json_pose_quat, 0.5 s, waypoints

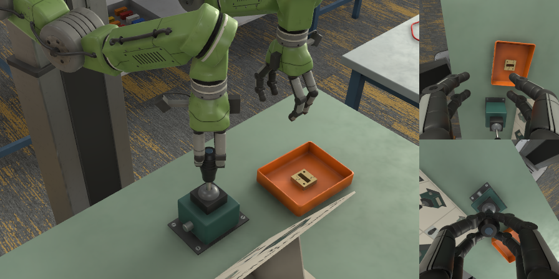R 461 -172 189, 0 1 -100, -60 80 0, 11, tips 20 -13 144, 18 14 145, -18 13 145, -18 -13 145. L 487 67 179, 0 0 -100, 97 -26 0, 70, tips 19 43 146, 18 -43 146, -18 -43 147, -18 42 146. Base. Camera 854 -740 827, -43 62 -65, 82 57 0
{"right": {"position": [0.461, -0.172, 0.189], "rotation": [0.003, -0.316, 0.949, 0.003], "gripper": 0.011, "thumb": [0.020, -0.013, 0.144], "index": [0.018, 0.014, 0.145], "middle": [-0.018, 0.013, 0.145], "ring": [-0.018, -0.013, 0.145]}, "left": {"position": [0.487, 0.067, 0.179], "rotation": [0.001, 0.793, 0.609, -0.001], "gripper": 0.070, "thumb": [0.019, 0.043, 0.146], "index": [0.018, -0.043, 0.146], "middle": [-0.018, -0.043, 0.147], "ring": [-0.018, 0.042, 0.146]}, "base": [0.000, 0.000, 0.000]}

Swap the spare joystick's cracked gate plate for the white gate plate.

{"right": {"position": [0.460, -0.173, 0.190], "rotation": [0.001, 0.200, 0.980, 0.001], "gripper": 0.000, "thumb": [0.018, 0.010, 0.131], "index": [0.019, -0.023, 0.121], "middle": [-0.017, -0.022, 0.122], "ring": [-0.017, 0.024, 0.121]}, "left": {"position": [0.487, 0.066, 0.179], "thumb": [0.019, 0.043, 0.147], "middle": [-0.018, -0.044, 0.147], "ring": [-0.018, 0.043, 0.146]}}
